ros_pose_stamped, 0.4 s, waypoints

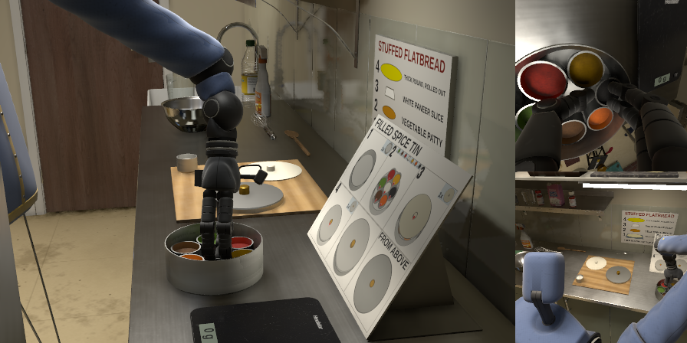R 763 -328 60, 2 -36 -93, 4 -93 37, 21, tips 0 -22 176, 15 21 178, -15 21 178. Base. Camera 983 -1384 560, -13 94 -30, 99 13 -1
pose: {position: {x: 0.7631, y: -0.3282, z: 0.0598}, orientation: {x: 0.982, y: 0.023, z: 0.006, w: 0.186}}
gripper: {position: 0.0209}
thumb: {thumb_x: 0.0000, thumb_y: -0.0222, thumb_z: 0.1762}
index: {index_x: 0.0152, index_y: 0.0208, index_z: 0.1780}
middle: {middle_x: -0.0152, middle_y: 0.0214, middle_z: 0.1778}
base: {forward: 0.0000, left: 0.0000, turn_left: 0.000}

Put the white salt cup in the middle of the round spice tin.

pose: {position: {x: 0.7561, y: -0.3115, z: 0.1201}, orientation: {x: 0.991, y: -0.011, z: 0.027, w: 0.133}}
thumb: {thumb_x: 0.0000, thumb_y: -0.0231, thumb_z: 0.1762}
index: {index_x: 0.0152, index_y: 0.0207, index_z: 0.1779}
base: {forward: 0.0000, left: 0.0001, turn_left: 0.000}
